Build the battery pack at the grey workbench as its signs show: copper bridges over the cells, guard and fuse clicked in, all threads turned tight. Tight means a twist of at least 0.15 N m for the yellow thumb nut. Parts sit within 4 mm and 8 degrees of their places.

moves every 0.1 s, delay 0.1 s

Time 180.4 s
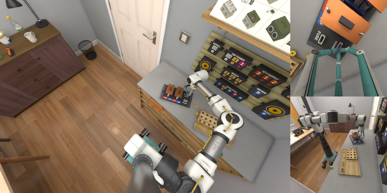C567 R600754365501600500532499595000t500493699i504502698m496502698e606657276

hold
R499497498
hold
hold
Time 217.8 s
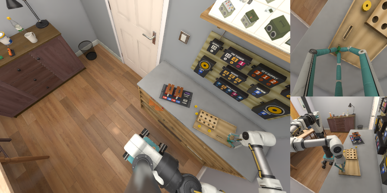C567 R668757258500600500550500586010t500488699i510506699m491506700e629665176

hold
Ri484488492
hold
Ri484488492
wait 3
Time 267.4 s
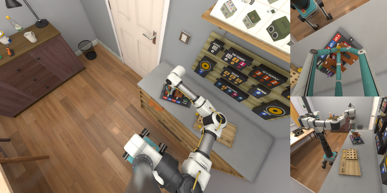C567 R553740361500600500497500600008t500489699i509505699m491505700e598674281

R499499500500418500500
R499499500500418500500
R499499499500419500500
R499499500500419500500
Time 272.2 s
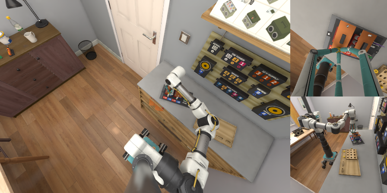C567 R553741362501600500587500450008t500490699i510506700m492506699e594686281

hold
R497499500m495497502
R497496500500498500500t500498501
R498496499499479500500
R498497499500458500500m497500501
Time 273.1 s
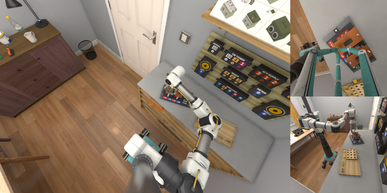C567 R553740361500600500598500520009t500490699i510506699m490505700e595681281

R499499500500427500500
R499499499499427500500
R499499499499427500500e503487501
R499499500500427500500
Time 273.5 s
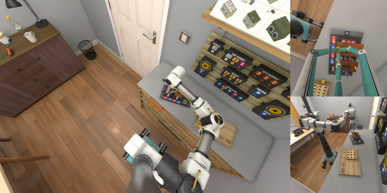C567 R553740361500600500554500584009t500490699i510506699m490505700e597678281

R499499500500427500500
R499499500500426500500
R499499500500426500500e502489501
R498500499500426500500
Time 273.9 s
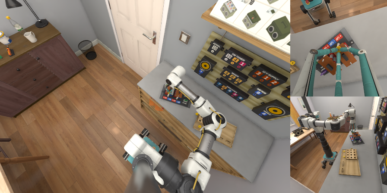C567 R553740361500600500488500599009t500490699i510506699m490505700e597675281

R498499500500427500500
R499499500500427500500
R499499500500427500500
R498500500500430500500e500491502
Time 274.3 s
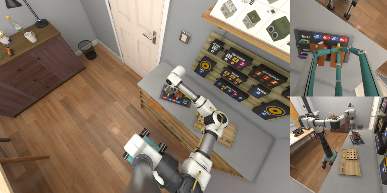C567 R553740361500600500421500561009t500490699i510506699m490505700e598672281

R498503500500448499500
R499505500500473499500
R499505499500509500500
R499503499500539500500
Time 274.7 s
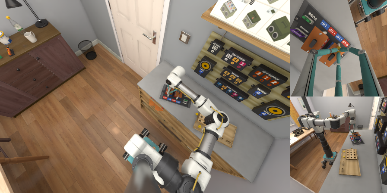C567 R553741361500600500401500516009t500490699i510505699m491505699e598671281

R499503499500560500500
R499503499500569500500i499501501
R499503500500573500500t500499501e498510500
R499503500500574500500m498497501
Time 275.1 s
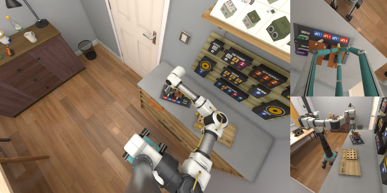C567 R553741362500600500425500567007t500490699i509504699m492507699e598673281

R499503500499575500500
R499503500499575500500i499504501m499498501
R499504499500575500500t500498501m498498501e497512500
R499504499500575500500i500504501e498512499
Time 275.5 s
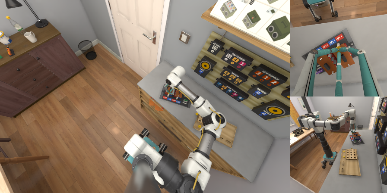C567 R553741362500600500495500600006t500490699i508504699m492506699e597675281

R499504498500575500500m497498501e498512499
R499504499500575500500e497513499
R498504499500575500500i501503501m496499501
R498504499500575500500
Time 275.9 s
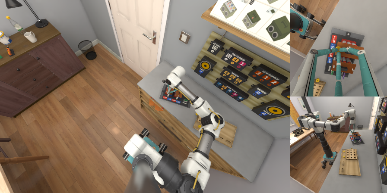C567 R553741362500600500575500566006t500490699i508505699m492505699e596679281

R498504499500575500500t500498501i502503501
R498504500500575500500e494516499
R498504500500575500500t500497501m496499501e494516499
R498504500500572500500m496498501e494515499
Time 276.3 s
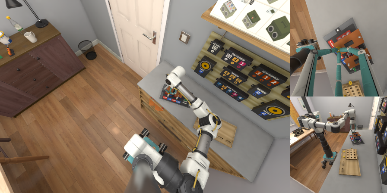C567 R553741362500600500600500503008t500490700i509506700m492506700e595683281

R498504499500553500500
R499504499499532500500t500498500
Rt500501499i501503501m496498501
Rt500502499
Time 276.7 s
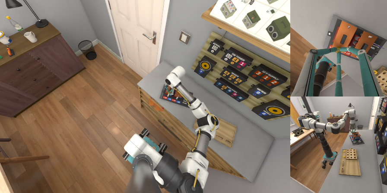C567 R553741362500600500587500451009t500488700i509505699m492506699e593686281

hold
Rm495497501
R498503499500501500500
R498500499
R498497499500497500500t500497500i504505501m492499501
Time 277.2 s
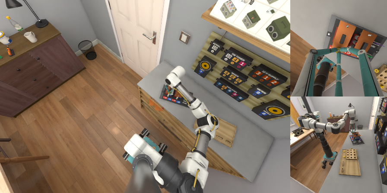C567 R553741362500600500586500449009t500489699i509506699m490505699e593686281

R498496499500479500500t500492500i510508501m487504501
R499497499500458500500t500491500i512507500m487507500
R499497499500442500500t500494500i506501499m496505499
R499498499500433500500i500498499m502503499e507485500
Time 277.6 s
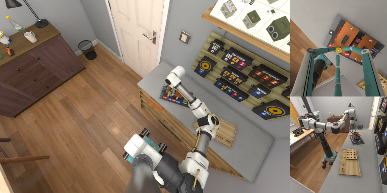C567 R553740361500600500598500481033t500480699i520513700m477510700e594684281

R498499500500430500500m504501500
R499499500500429500500m503500500
R498499500500428500500
R499499500500428500500
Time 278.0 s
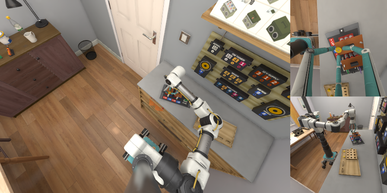C567 R553740361500600500589500546030t500479699i518511699m481511699e596681281

R499499500499428500500e503487501
R499499500499428500500
R499499500500428500500
R499500499500431500500
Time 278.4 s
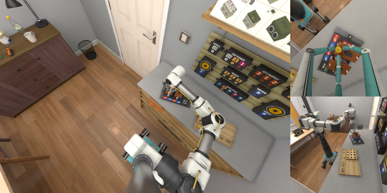C567 R553740361500600500522500598030t500479699i518511699m481511699e597676281

R499503499500449500500
R499507499
R498510500
R498510500t500503500i498499500m502499500
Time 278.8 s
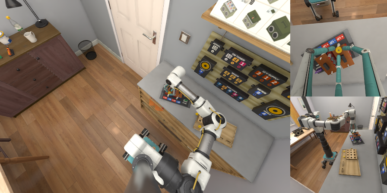C567 R553742361500600500478500598030t500479699i518511699m482511699e597676281

Rt500505500i496498500m504498500
Rt500505500i496498500m504498500
Rt500505500i496498500m504498500
Rt500500499i496497500m504498500
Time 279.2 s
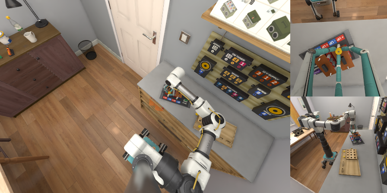C567 R553744361500600500477500597021t500484700i515509700m485509700e597677281

Rt500504499i496497499m504497499
Rt500512496i487492495m514492495
Rt500520493i478487490m522487490
R499500500500501500500t500521492i475485488m525485488
R499500500500508500500e500498500
R499500500500517500500m523485489
R499500500500525500500i477485489
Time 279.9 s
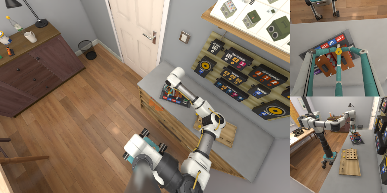C567 R553744361500600500481500598017t500486699i513508699m488508699e597677281

R498500500500530500500m522484489
R498500500500532500500
R498500500500533499500i474488489m519481490
R498500500500534499500
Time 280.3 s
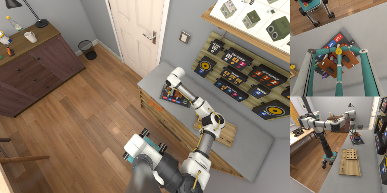C567 R553744361500600500513500599017t500485699i515506699m490510698e597679281

R498500500500534500500
R498500500500535500500i473489489m518480490
R498500500500535500500e499504500
R498500500500535500500i472490489m517478490
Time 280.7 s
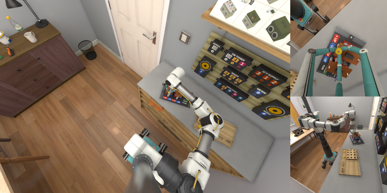C567 R553744361500600500548500588017t500485699i515506699m490510698e596681281

R498500500500533499500
R498500500501524500500i472492489m516477490
Ri470493489m516477490
R498500501500506500500i469494488
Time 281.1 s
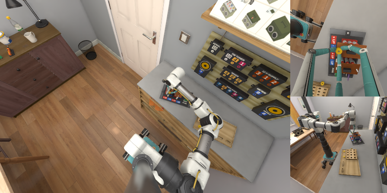C567 R553744361500600500573500569017t500486699i516505699m490509698e596681281

hold
Ri469495488m515477490
hold
Rt501515495i476496492m512482493
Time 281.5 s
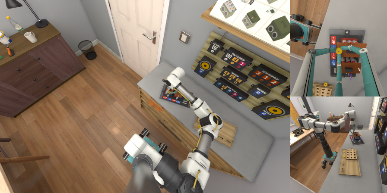C567 R553744361500600500575500566017t500486699i516505699m490509698e596681281

Rt500505499i492499498m504494498
Rt500499500i501500500m500501500
Rt500499500i501501500m499500500
Rt500499500i501501500m498500500
Rt500498500i501502500m497500500
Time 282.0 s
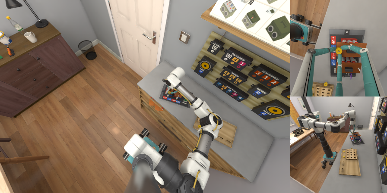C567 R553744361500600500575500566021t500483699i518505699m489511699e595681281

Rt500495500i504504500m494502500
Rt500494500i503504500m494501500
Ri501504500m495500500
Rm497500501
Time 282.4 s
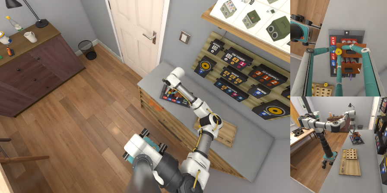C567 R553744361500600500575500566032t500477699i521509699m482512699e596681281

Rm498500501
R498497500500494500500i500501500
R498496500500487500500
R498496500500472500500
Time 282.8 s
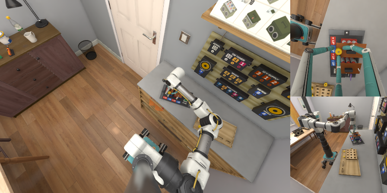C567 R553744361500600500573500568034t500476699i520511699m480512700e596681281

R498498500500457500500
R499499500500447500500
R499500500500442500500t500502500i498499500m503498500e503490500
R499500500500441500500i497498499m504497499
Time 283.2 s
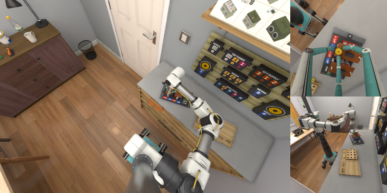C567 R553744361500600500544500590034t500476699i520512699m480512700e596680281

R499500499500443500500t500508498i490494497m510494497
R499500499500458500500t500503500i497499500m503498500
Rt500503501i498499501m498501501
Rt500502501i503502501
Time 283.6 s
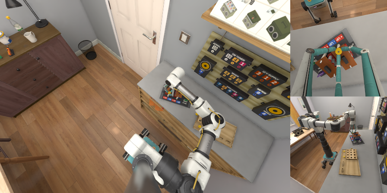C567 R553744361500600500485500599021t500482698i514508698m485508698e597677281

R498499500t500504500
Rt500505500
Rt500504498i494496498m506497498
Rt500512495i484490494m516491494
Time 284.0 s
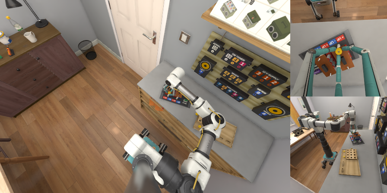C567 R553744361500600500477500597024t500484700i517510699m483509699e597677281

Rt500519492i476486490m524486490
Rt500520493i477487491m523487490
Rt500519493i478487491
R498499500500504500500
R498500500500509500500
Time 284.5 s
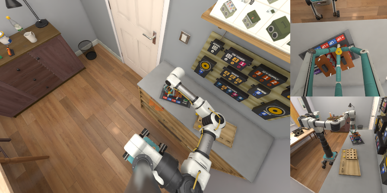C567 R553744361500600500478500597017t500486698i513508698m486507698e597677281

R498500500500513500500
R498500500500516500500
R498499500500517500500
R498499500500518500500
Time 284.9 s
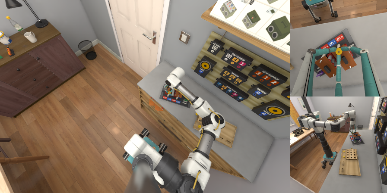C567 R553744361500600500490500600017t500486698i514507698m487508698e597678281

R497499500500518500500i476488490m520486491e500500500
R497500500500518500500
R497500500500517500500t500518494i474491490m518484492
R497500500500518500500
